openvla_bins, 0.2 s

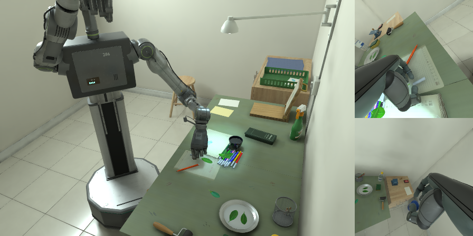R -208 -288 784, 5 85 53, 35 48 -80, 10, tips 21 35 128, 21 76 130, 7 51 88, -12 48 79, -26 47 70. L 109 214 1499, 8 77 63, 23 -63 74, 11, tips 21 -36 128, 21 -76 130, 7 -52 88, -12 -48 78, -25 -46 71. Camera 1738, -5 -85 -53

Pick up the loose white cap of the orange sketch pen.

128 128 128 128 128 128 24 128 128 128 128 128 128 128 128 128 128 128 128 128 128 128 128 130 129 128 128 128 24 128 128 128 128 128 128 128 128 128 128 128 128 128 128 128
